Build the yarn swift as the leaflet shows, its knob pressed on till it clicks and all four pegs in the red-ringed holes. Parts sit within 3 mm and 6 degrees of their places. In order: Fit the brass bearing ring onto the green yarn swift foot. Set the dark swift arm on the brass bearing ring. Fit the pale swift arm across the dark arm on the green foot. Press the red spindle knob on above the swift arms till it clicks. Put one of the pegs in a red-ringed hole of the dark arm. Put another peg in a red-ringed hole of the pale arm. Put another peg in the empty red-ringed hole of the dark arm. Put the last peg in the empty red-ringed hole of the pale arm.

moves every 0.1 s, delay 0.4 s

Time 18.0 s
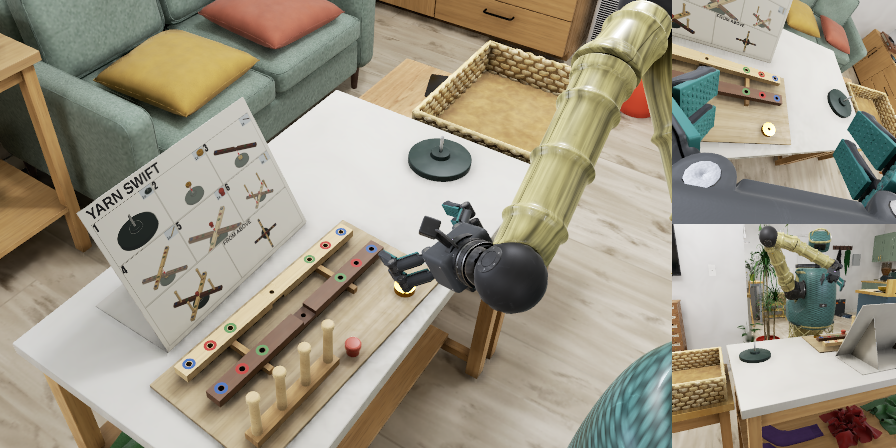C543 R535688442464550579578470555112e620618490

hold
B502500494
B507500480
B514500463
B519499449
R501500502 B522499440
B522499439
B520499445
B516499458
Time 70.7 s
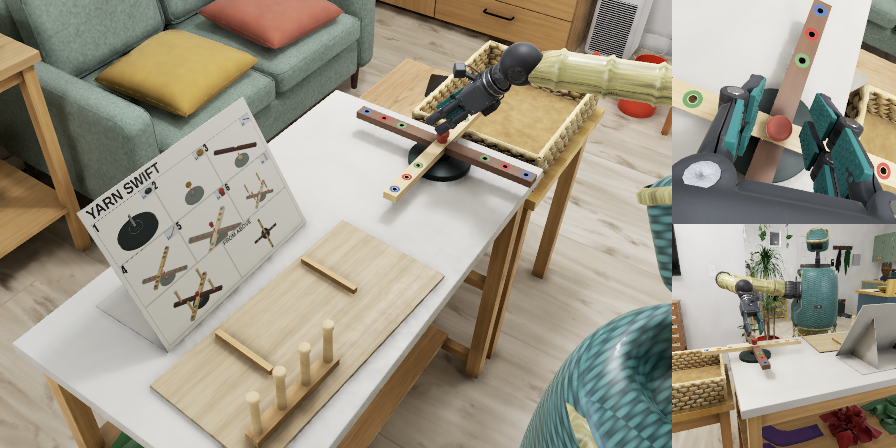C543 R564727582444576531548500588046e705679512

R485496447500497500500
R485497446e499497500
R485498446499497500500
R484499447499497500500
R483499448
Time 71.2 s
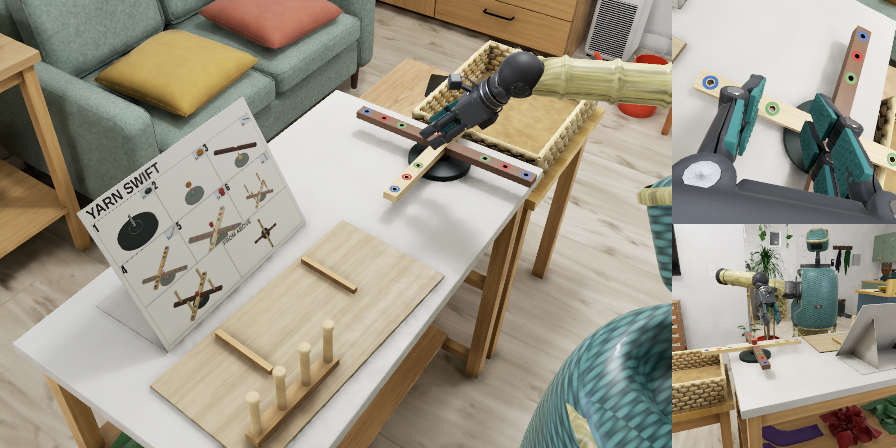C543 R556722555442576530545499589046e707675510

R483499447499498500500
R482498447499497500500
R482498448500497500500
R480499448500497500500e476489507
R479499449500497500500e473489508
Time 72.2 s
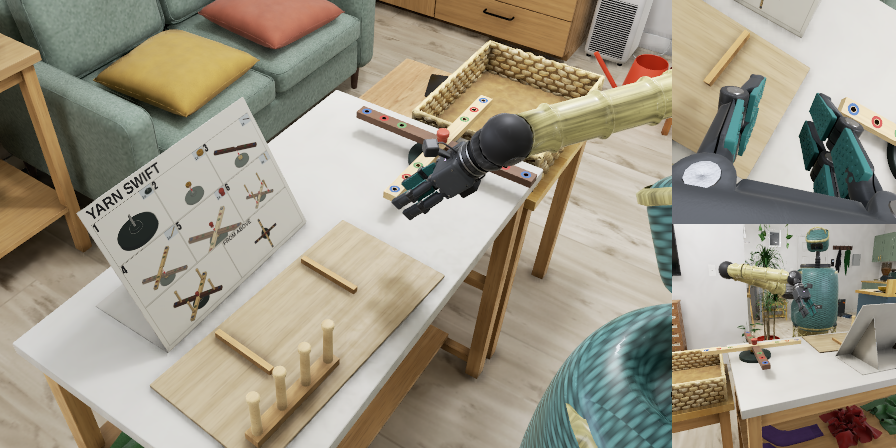C543 R538720502440576525537499593046e692665513

R474499451500497500500e450483502
R474499451500497500500
R474499452
R473498452500498501500
R473499452500497500500
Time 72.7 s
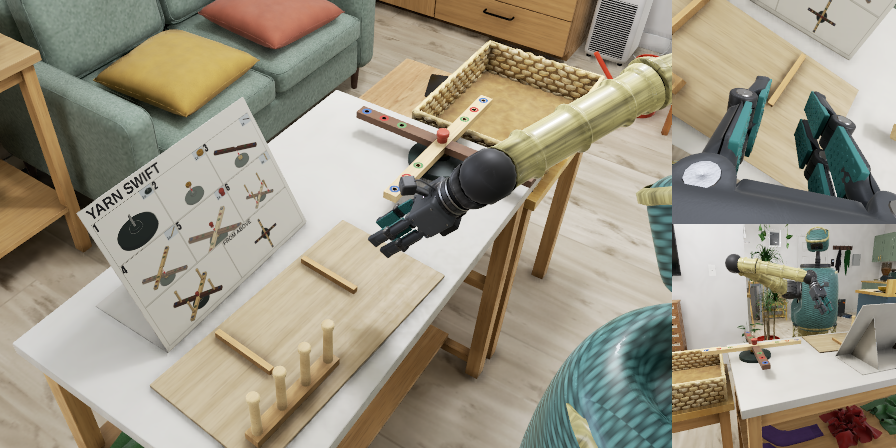C543 R524719473438576522533500594036e664654516

R475500454499497500500e447490492
R478502459499497500500e452494491
R482503468500498501500e461496492
R488504478
R494504487
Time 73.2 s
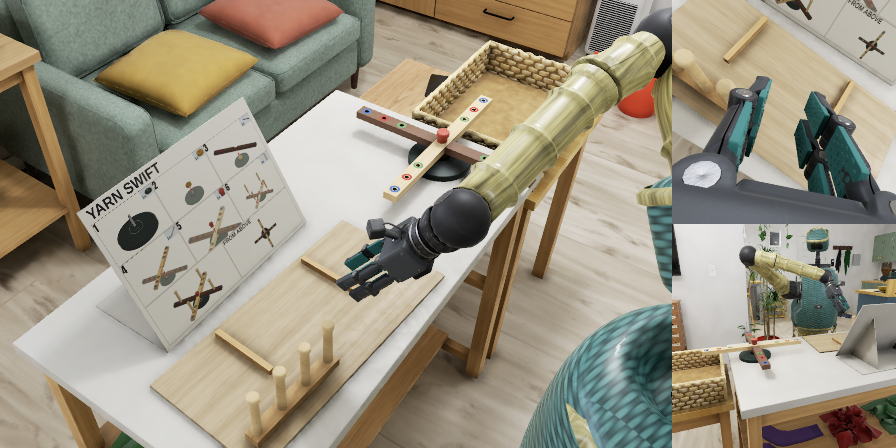C543 R510719447438576519529500596036e634645513

R498502495
R500500499500499500500
hold
hold
R496507501
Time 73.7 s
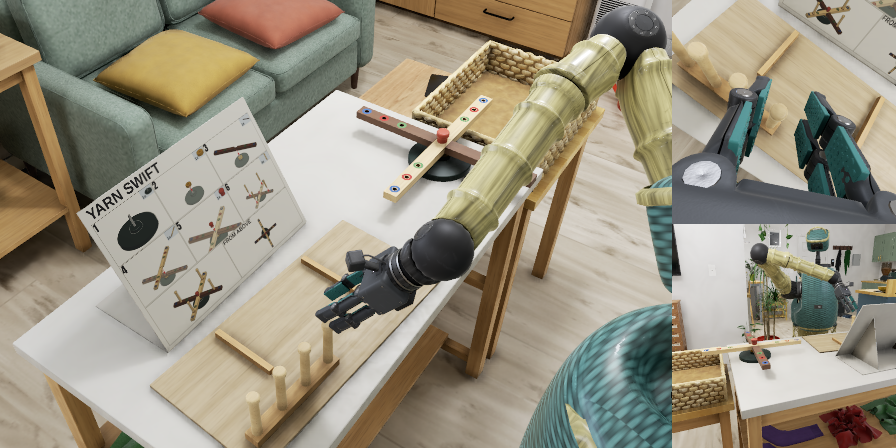C543 R504721437437575518527500596036e621643510

R492516502
R492526502
R495532501
R498535500
R500535500
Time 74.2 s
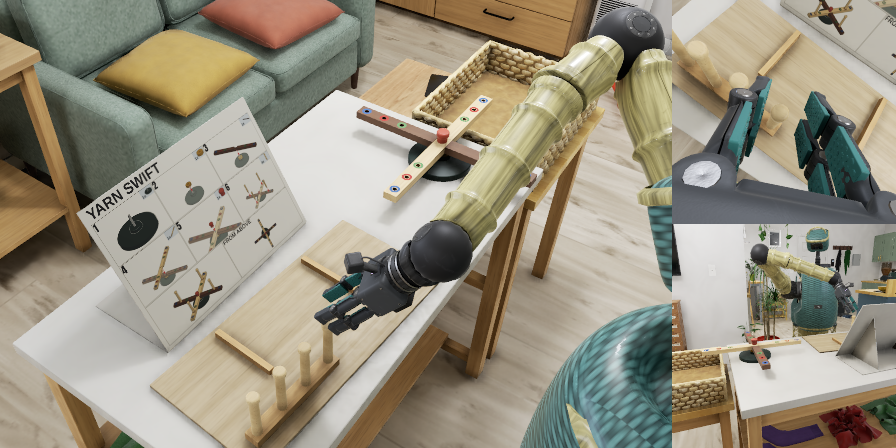C543 R503724437437575518527500596036e619645510

R500531499
R500524499
R501518499
R501512500
R500506500
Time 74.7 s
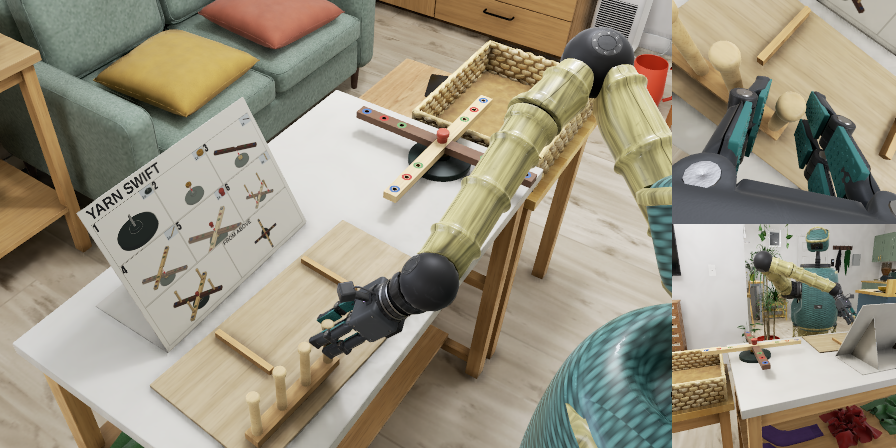C543 R501742437437575517526500596036e611656513

hold
R500500499
hold
R500500500499500500472
hold
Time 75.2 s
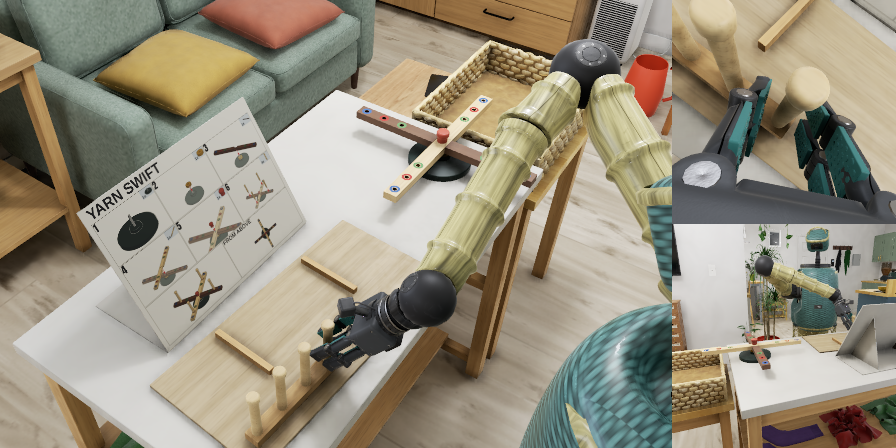C543 R502747437437575518527500596036e609660514

R500500500500500500500
hold
R500498500
R500488500
R500478502e510487498
R502471514500501500500e523484500
